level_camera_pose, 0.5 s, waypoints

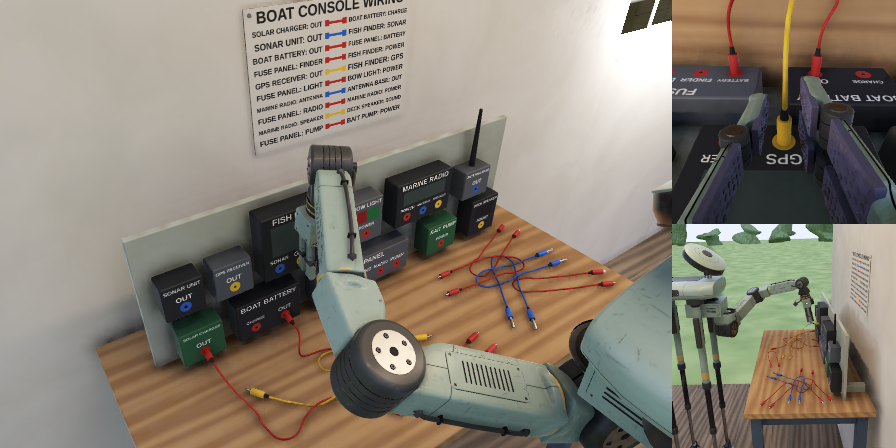R -38 653 821, -12 98 17, -82 0 -57, 23. Base. Camera 853, 0 56 83, 100 -1 0
R491663455488598517418500443023 B500500500

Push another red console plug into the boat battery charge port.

R504655436496598520401499483023
